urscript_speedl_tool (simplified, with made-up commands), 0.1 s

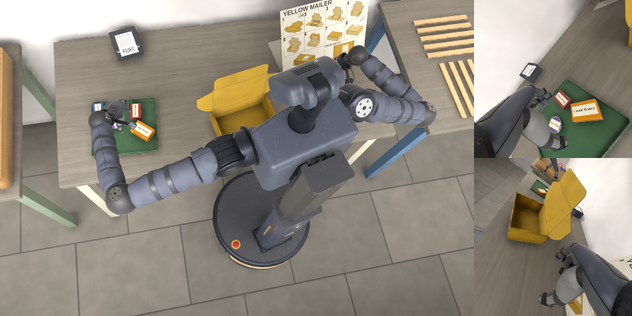R 409 1356 835, 1 100 -2, -99 1 16, 49, tips 15 3 125, 15 90 126, 6 44 74, -10 40 66, -21 39 60. L -353 1397 666, -1 100 0, -16 0 -99, 77, tips 15 -1 124, 21 -93 125, 4 -93 125, -13 -94 121, -28 -95 107. Base. Camera 1534, 6 94 35, 100 -6 0

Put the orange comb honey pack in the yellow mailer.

right: speedl(in_tool([0.000, 0.000, 0.000, 0.00, 0.00, 0.00]), a=5)
right: rq_move(126)
right: set_thumb([0.000, 0.000, 0.000])
right: set_index([0.000, 0.000, 0.000])
right: set_middle([0.000, 0.000, 0.000])
right: set_ring([0.000, 0.000, 0.000])
right: set_little([0.000, 0.000, 0.000])
left: speedl(in_tool([0.105, -0.044, 0.077, -0.02, 0.08, 0.66]), a=5)
left: rq_move(49)
left: set_thumb([0.000, 0.000, 0.000])
left: set_index([0.000, 0.000, 0.000])
left: set_middle([0.000, 0.000, 0.000])
left: set_ring([0.000, 0.000, 0.000])
left: set_little([0.000, 0.000, 0.000])
set_base([0.000, 0.000, 0.00])
